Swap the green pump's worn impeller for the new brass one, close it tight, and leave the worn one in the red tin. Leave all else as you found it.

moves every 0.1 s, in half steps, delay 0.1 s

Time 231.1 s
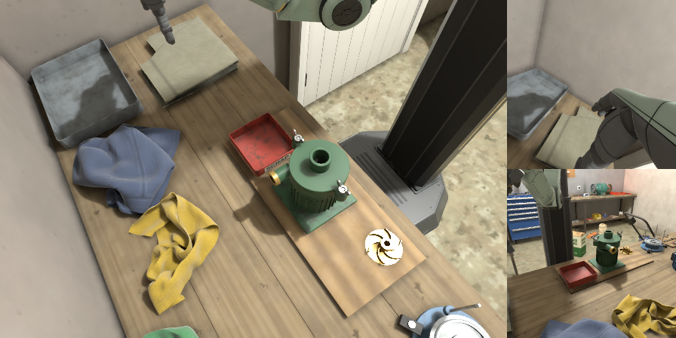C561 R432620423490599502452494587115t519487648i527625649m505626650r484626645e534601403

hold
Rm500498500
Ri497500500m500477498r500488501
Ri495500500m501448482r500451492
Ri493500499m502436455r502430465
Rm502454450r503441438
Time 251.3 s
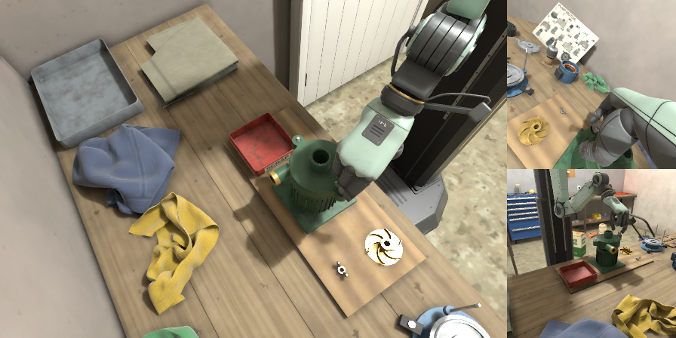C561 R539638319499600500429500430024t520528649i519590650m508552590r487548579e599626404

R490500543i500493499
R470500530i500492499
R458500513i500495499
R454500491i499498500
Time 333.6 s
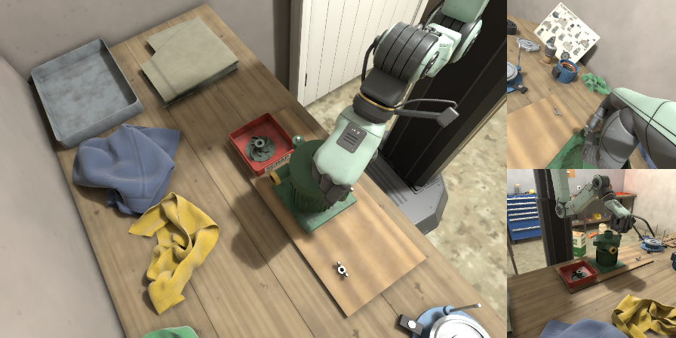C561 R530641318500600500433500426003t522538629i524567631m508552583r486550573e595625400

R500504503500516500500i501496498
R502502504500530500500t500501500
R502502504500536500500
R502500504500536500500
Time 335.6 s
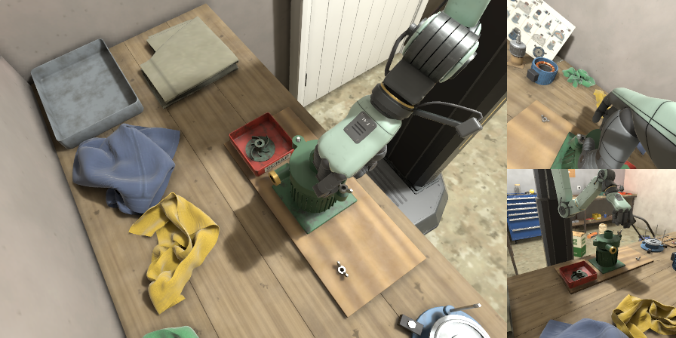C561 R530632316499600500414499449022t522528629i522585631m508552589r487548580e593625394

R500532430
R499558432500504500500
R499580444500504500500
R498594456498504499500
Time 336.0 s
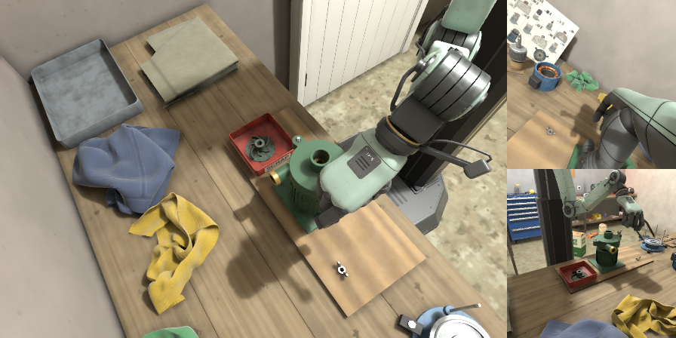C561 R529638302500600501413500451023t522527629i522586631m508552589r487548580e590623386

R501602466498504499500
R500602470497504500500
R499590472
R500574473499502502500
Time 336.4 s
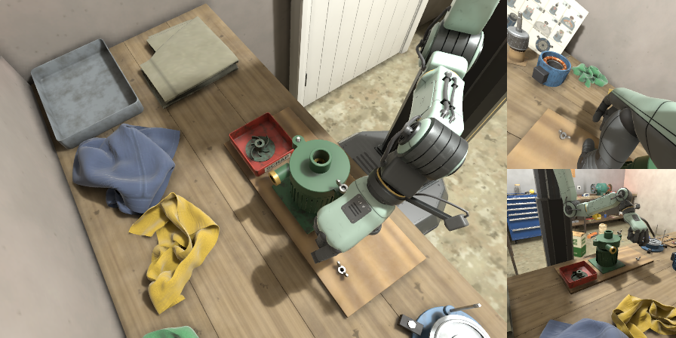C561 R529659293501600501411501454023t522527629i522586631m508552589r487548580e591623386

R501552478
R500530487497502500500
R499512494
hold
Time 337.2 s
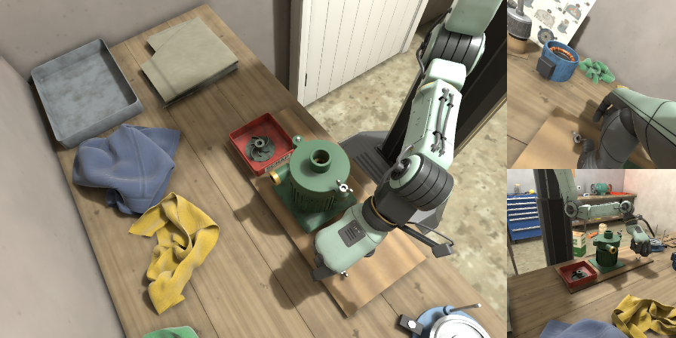C561 R529672288500600500411500455023t522527629i522586631m508552589r487548580e590622384

R512540497500494500500i501495500
R507534498i501495500
R503522500t500502500i501495500
R500510500t500502500i500495500
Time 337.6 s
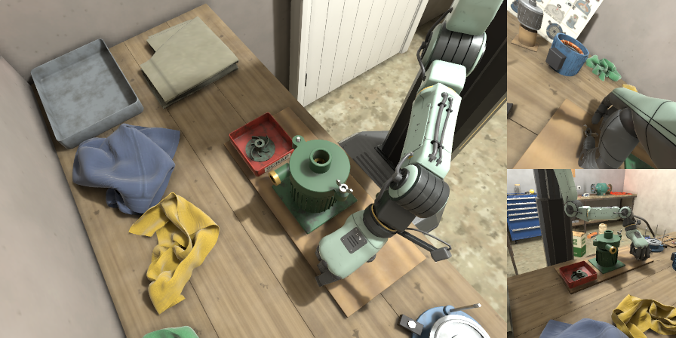C561 R532680288500600500412500452015t522532629i523579631m508552589r487548580e591623384

Rt500503500i500495500
Rt500503500i500495500
Rt500503500i501495500
Rt500504500i501495500
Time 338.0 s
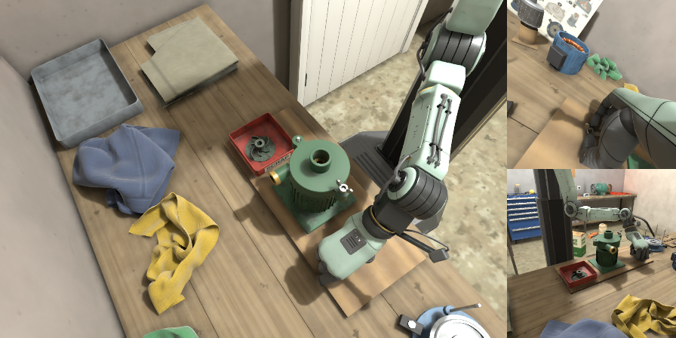C561 R532681288500600500412500452008t522535629i524573631m508552589r487548580e591623384

Ri501495500
Rt500504500i500495500
Ri500495500
Rt500501499i500498499r500500499
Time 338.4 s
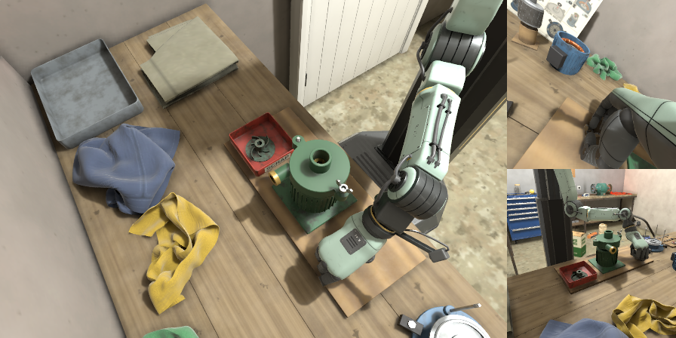C561 R532681288500600500412500452003t522538629i525568631m508552589r487548580e591623385

Rm500500497r500500497
Rt500502498m500500496r500500496
R500492500t501504498i501496498
R500478500500498500500m500500497r500501497
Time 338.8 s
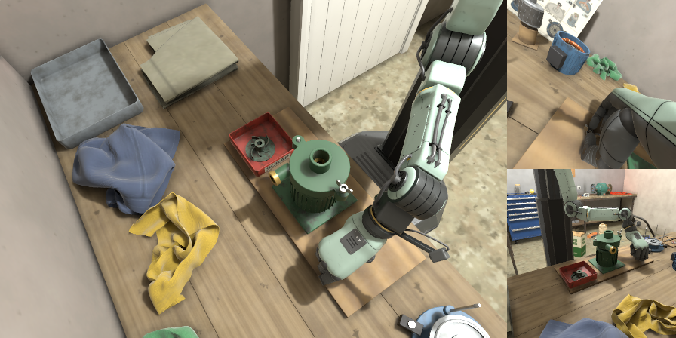C561 R532681288500600500412500452003t522538629i524567631m508552587r487548577e591623385

R498460503500496500500
R497446508500496500500t500504499m500500497r500501498
R495430514500494500500
R492416521500492500500
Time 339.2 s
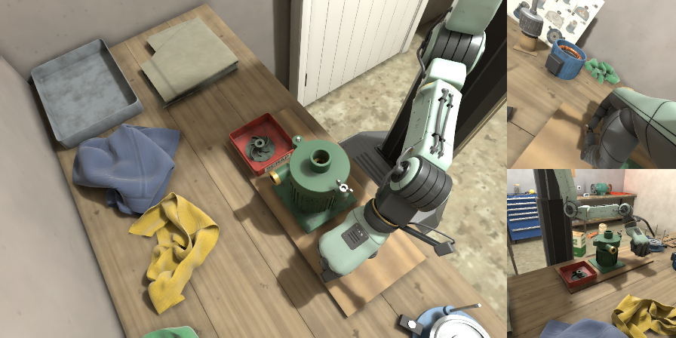C561 R531673288500600500413500450003t523538629i525567631m508552584r487549574e591623385

R488406529501490498500
R486402535501490498500
R483402542500490500500
R481408548501490498500
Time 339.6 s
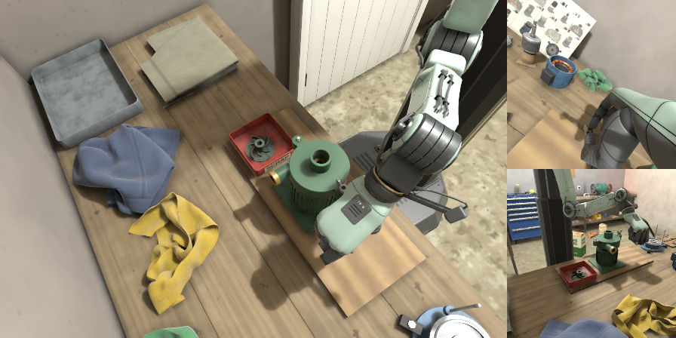C561 R529653294500600500417500444003t522538630i525567631m508552582r486550573e590623387

R477414558503490500500
R472420567503490500500
R471434578501490498500
R469450587500488500500
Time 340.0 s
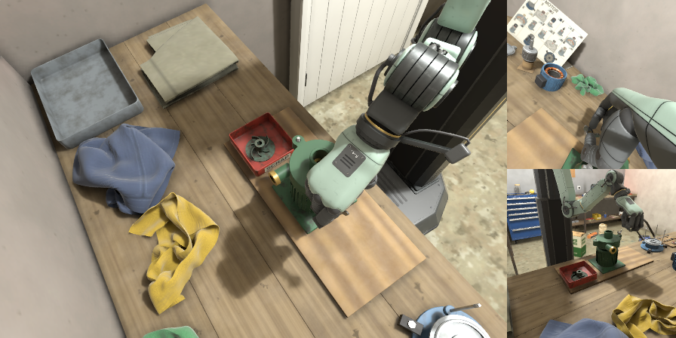C561 R525636305500600500421500439003t522538630i525567631m508552582r486550573e588623388

R466474595503488500500
R465494599503490500500
R467512598501492498500
R467522593501492498500
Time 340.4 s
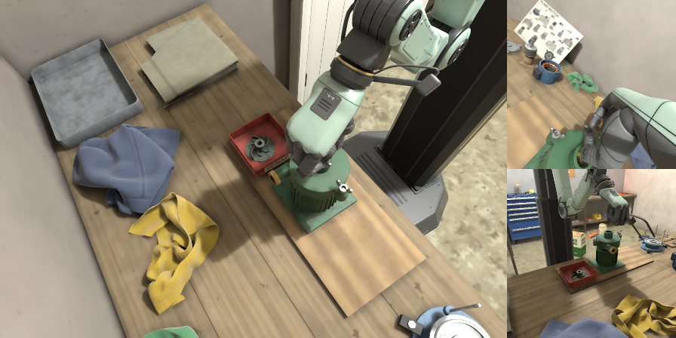C561 R517628327500600500427500431003t522538630i525567631m508552582r486550573e587624395

R473524580502492501500
R480522563502494501500
R485518544500496500500
R491512528
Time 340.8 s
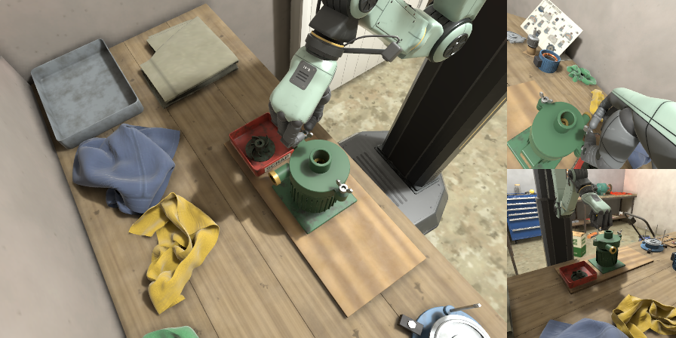C561 R511632345500600500432500427003t522538630i525567631m508552582r486550573e591625402

R495506514503498500500
hold
hold
hold
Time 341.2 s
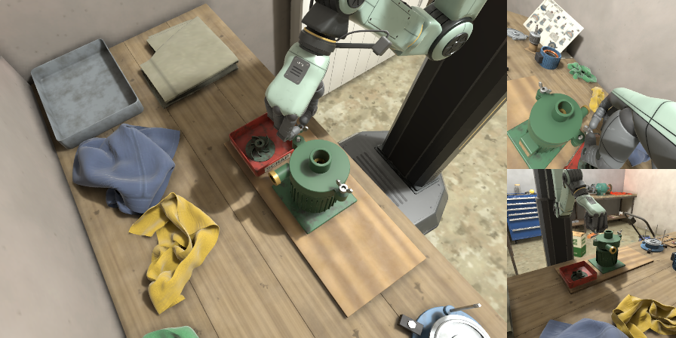C561 R510634349500600500433500426003t522538630i525567631m508552582r486550573e591625403

R501510498
R500522497
R498526499
R500526500
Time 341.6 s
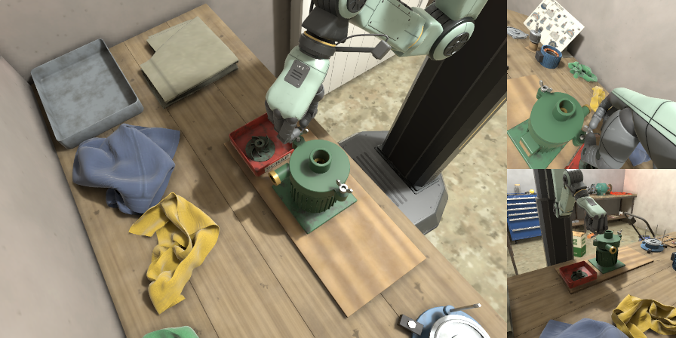C561 R510636348500600501433501426003t522538630i525567631m508552582r486550573e592625404

R502520501
R500514500
R500508500
R500504500499504502500
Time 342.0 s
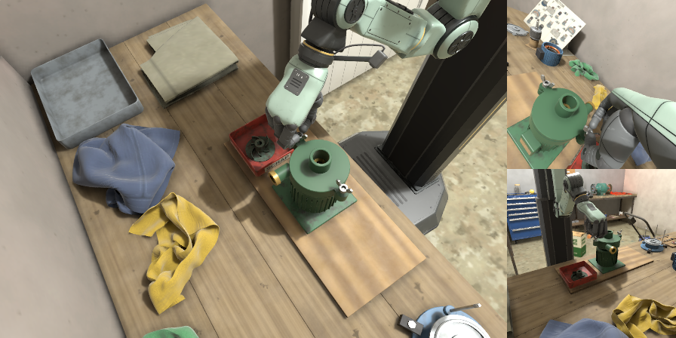C561 R510641348500600501433501426003t522538630i525567631m508552582r486550573e595626405

R502502501500516500500
R500500503500530500500t500502500
R502500501500530500500t500501500i500499500
R500500500
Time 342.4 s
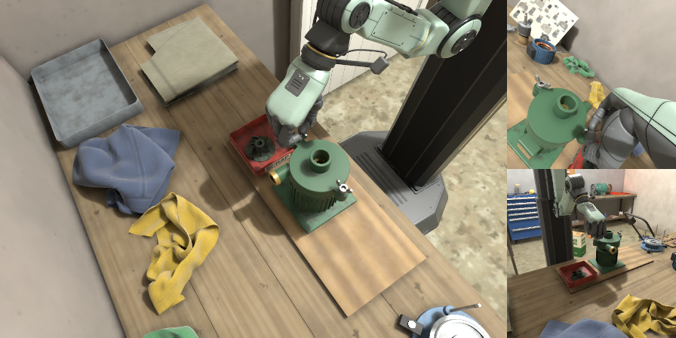C561 R510641349500600500424500435000t522542628i525564629m508552582r486550573e597626405

Rt500501499i500499500
Rt500502499i500499500
R500500500t501498504i499504505m500500501
R500498500t501484515i496521516m500500503r500499503
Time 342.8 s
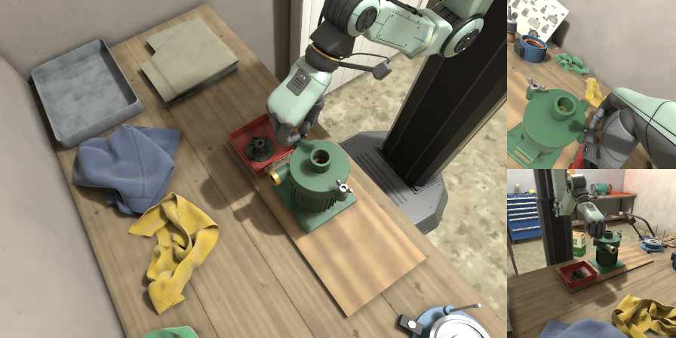C561 R510641349500600500420500440000t522542628i525563630m508552582r486550573e597626406

R500492500t498470519i495536519m499500506r500499506
R502488501t495465516i495540516m499500506
R502472501500502500500t499477506i498527505
R505458504500504500500t499489502i499512501
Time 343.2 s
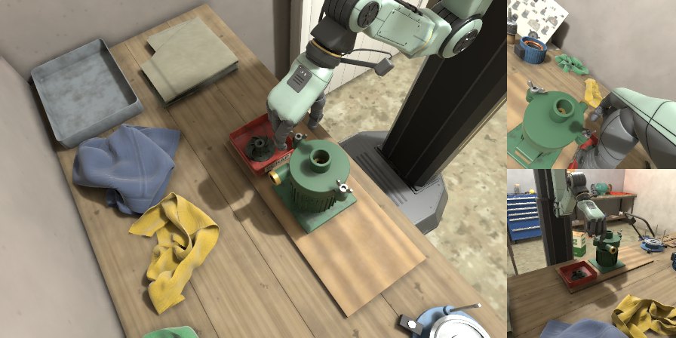C561 R510639349500600500420500440040t520515647i520596649m508552588r487548579e597626405

R519464512500506500500
R534482521500508500500
R536498522500508500500
R527508518500506500500
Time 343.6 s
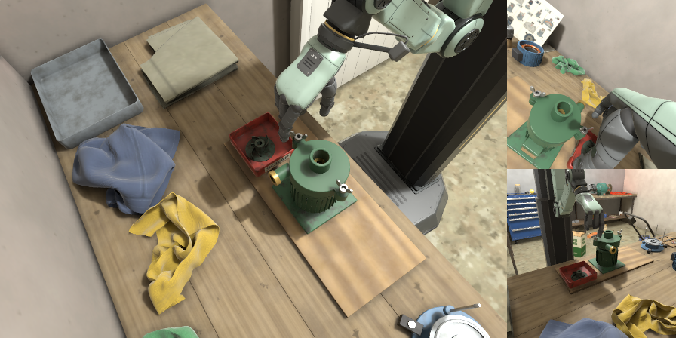C561 R515633352500600500417500444057t519504649i519608650m507552589r487549579e598626406

R514508511
R505504504
hold
hold
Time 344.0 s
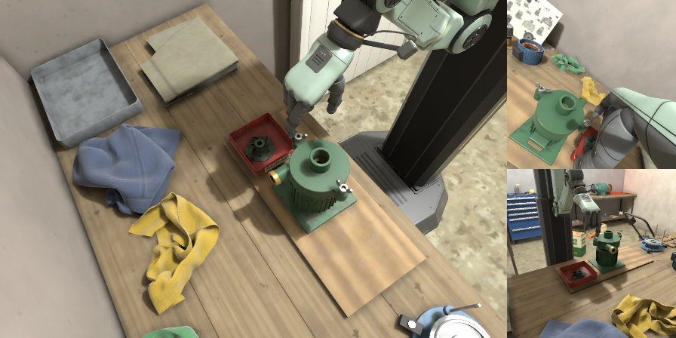C561 R518634354500600500416500446057t519504649i519608650m507552589r487549579e603626408

R502506494501502498500
R506512489
R504514491
R501512498
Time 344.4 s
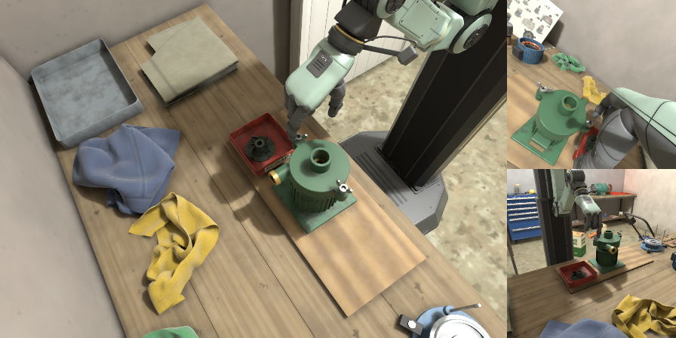C561 R519636352501600500416501446057t519504649i519608650m507552589r487549579e603626408

R494508511
R492502524
R502500534
R518500536
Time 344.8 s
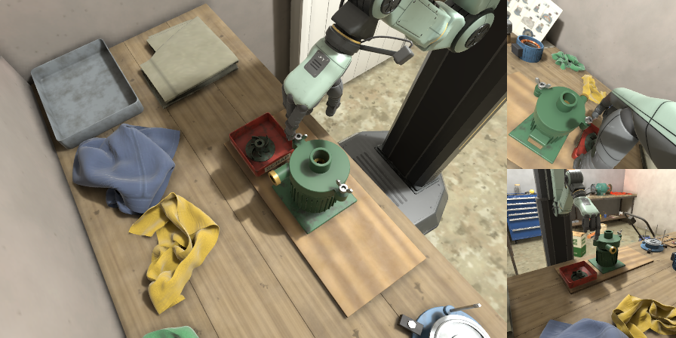C561 R518637355501600500416501446058t519504649i520610650m507552589r487549579e604626409

R535500526i499497500
R544500508i499495501
R540500483i500493501
R529502464i501493501
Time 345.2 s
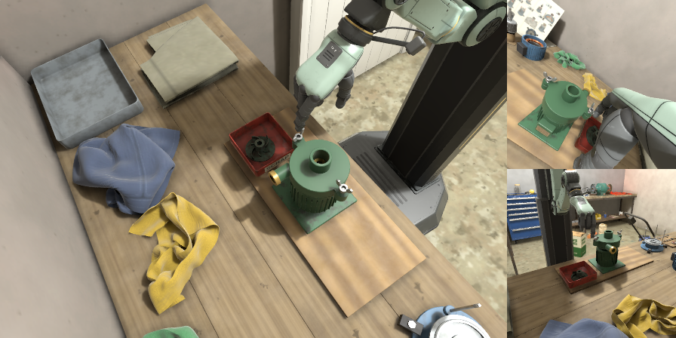C561 R525637359500600500415501447058t519504649i518611650m507552589r487549579e611625413

R506502455i502495500
R482500457
R463500472i502502500
R455502494i501505500
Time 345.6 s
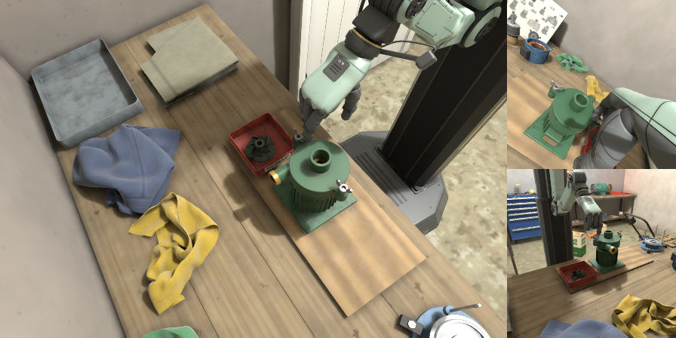C561 R525637351500600501415501447054t519504649i519601650m507552589r487549579e608626412

R461502518i501506500
R474500535i500507500
R495500544i499507499
R515500544i497504499
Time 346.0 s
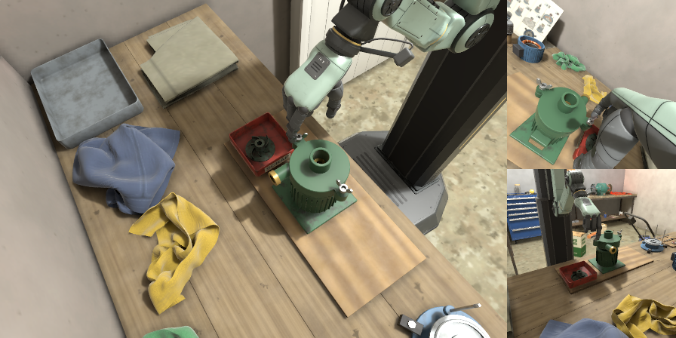C561 R518637355501600500416501446057t519504649i522608650m507552589r487549579e604626409

R534500531
R546500509i498496500
R542500484i499493501
R531500466i501492501
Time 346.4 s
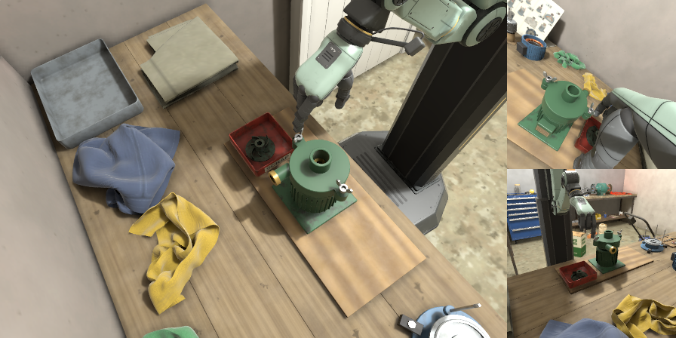C561 R525637359500600500415501447060t519504649i518614649m507552589r487549579e611625413

R508500456i502493501
R486502455i502496501
R466502469i502500501
R456502492i502503500
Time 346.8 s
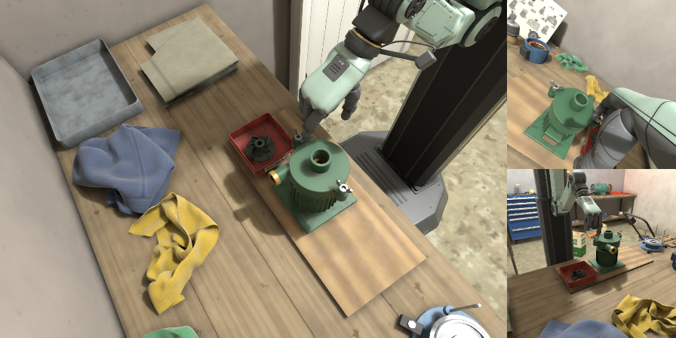C561 R525637351501600501415501447054t519504649i519602650m507552589r487549579e609626412

R461500516i501506500
R472500534i500507500
R492500544i499507499
R515500544i498504499
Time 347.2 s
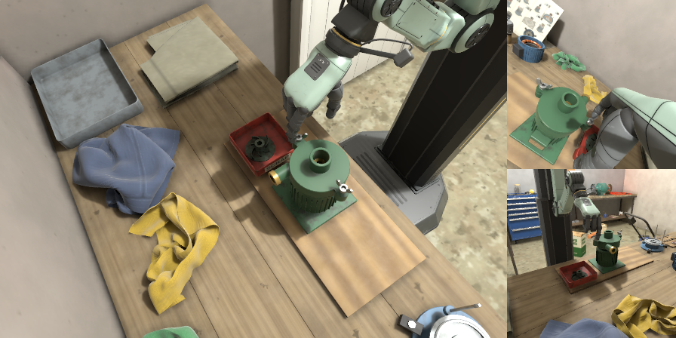C561 R518638355501600500416501446057t519504649i521608651m507552589r487549579e604626409

R536500529i498500499
R546500509i498496500
R541500486i499493501
R531502466i500492501
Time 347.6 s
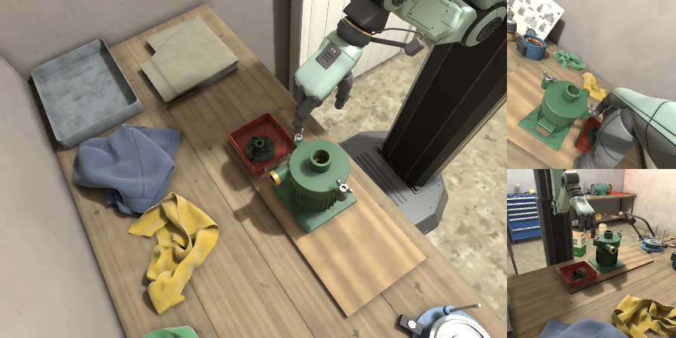C561 R525638359500600500415500447060t519504649i518614649m507552589r487549579e611625413

R509502454i502493501
R488502453i502496501
R467500470i502500501
R457500490i502502500
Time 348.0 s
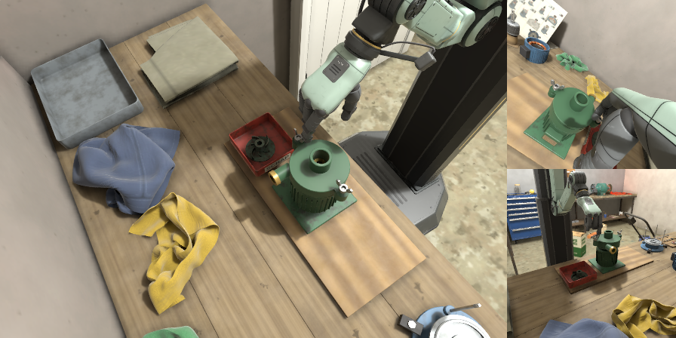C561 R525638351501600501415501447054t519504649i519602650m507552589r487549579e609626413

R459500514i501505500
R469500534i500507500
R492500544i499507499
R515500544i498505499
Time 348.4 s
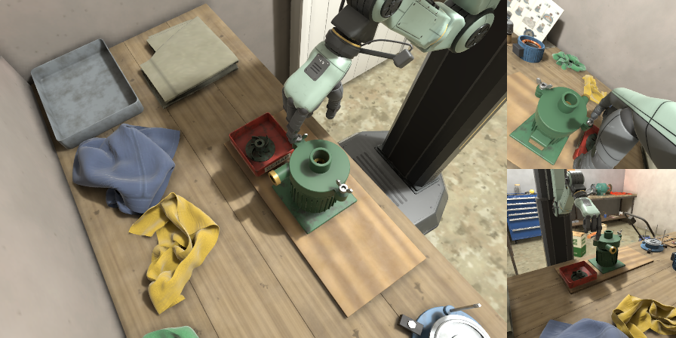C561 R518638355501600500416501446057t519504649i522608651m507552589r487549579e604626409

R534502531
R544500511i498497500
R542500487i499493501
R532502467i500491501
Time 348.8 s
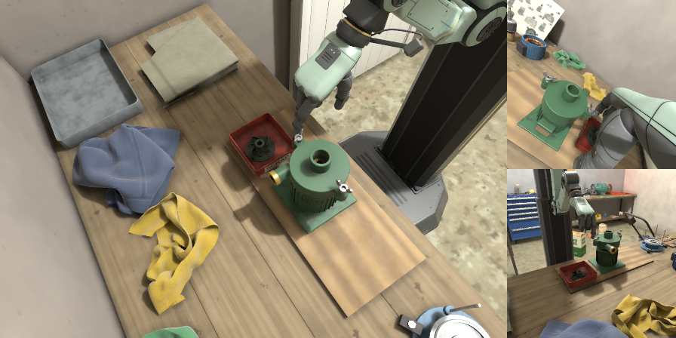C561 R524638359500600500415500447060t519504649i518615649m507552589r487549579e611625413

R511502456i502492501
R489502454i503495501
R468502469
R458500489i502503500
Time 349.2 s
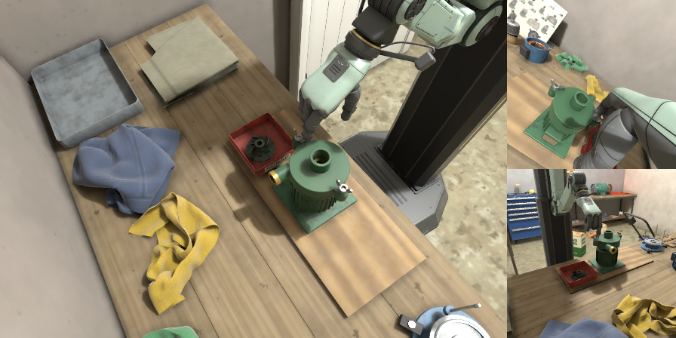C561 R525638351500600501415501447054t519504649i519602650m507552589r487549579e609626413

R462500511i501505500
R471500526i500508499
R489500532i499507499
R506500532i498506499
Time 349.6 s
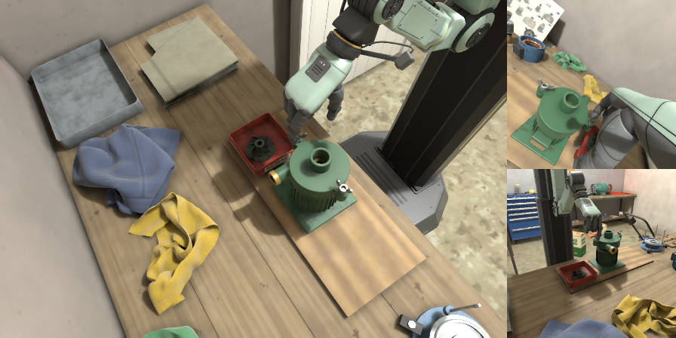C561 R518638353501600500416501446055t519504649i522605651m507552589r487549579e604626409

R515500526
R520498520i497498500
R521498516i496493501
R519498512i496488501
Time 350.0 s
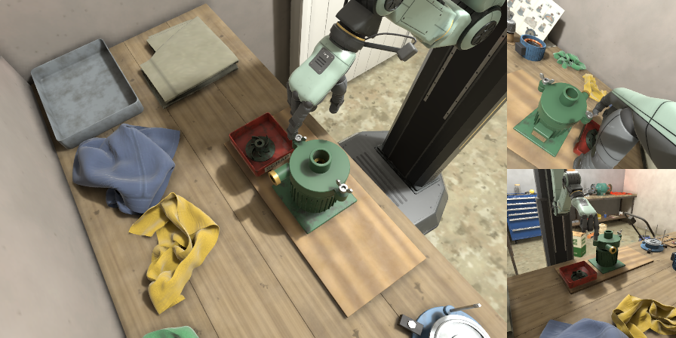C561 R521638358501600500416501446063t519504649i522620648m507552589r487549579e608626411

R514498508i496483502
Ri497479502
Ri498476503
Ri500476502
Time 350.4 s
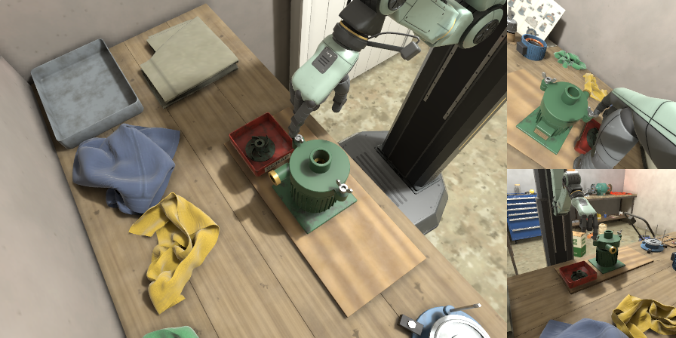C561 R522638358501600500416501446062t519504649i518619648m507552589r487549579e610626412

Ri500474502
Ri501473502
Ri501472502
R513500510i502472501
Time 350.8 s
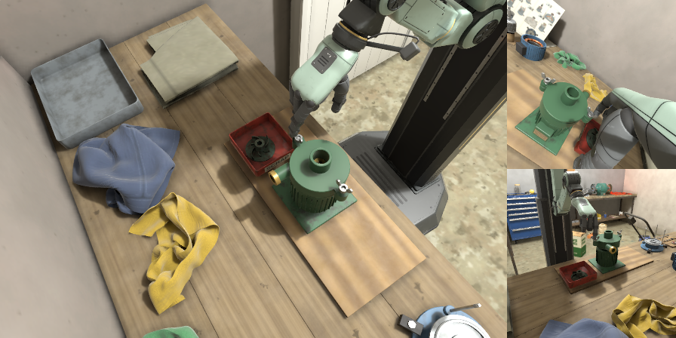C561 R521638358501600500416501446061t519504649i518616649m507552589r487549579e609626412

R514500508i502471501
R516500509i502470500
R512500507i502469500
R496500502i503467500
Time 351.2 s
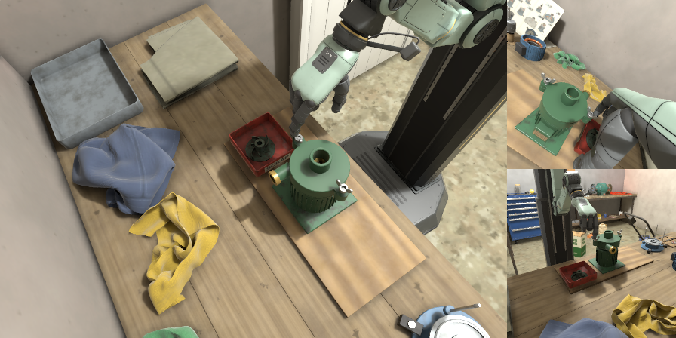C561 R521638358500600500416500446060t519504649i518614649m507552589r487549579e610626412

R482496497i503468500
R485488496i503472499
R494480498
R500474500i502485498
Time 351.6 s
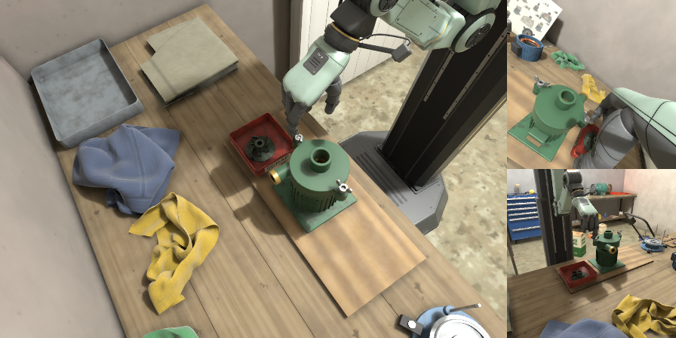C561 R517636356501600500416501446051t519504649i520596650m507552589r487549579e605626409

R508470499i501491499
R515466484i499507501
R522466461500498500500i498520502
R534470438500494500500i498520501
